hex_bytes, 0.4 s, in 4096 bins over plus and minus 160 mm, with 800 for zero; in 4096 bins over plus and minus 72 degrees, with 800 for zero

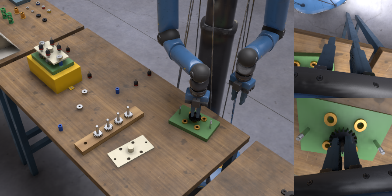R 206 1146 1132, 0 100 0, 97 0 -23, 11. L 392 1108 1182, 0 100 0, 72 0 -70, 30. Base. Camera 1215, 0 68 73, 100 0 0

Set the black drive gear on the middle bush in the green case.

80180089C800800800FEF800800800800800800AD4800800800
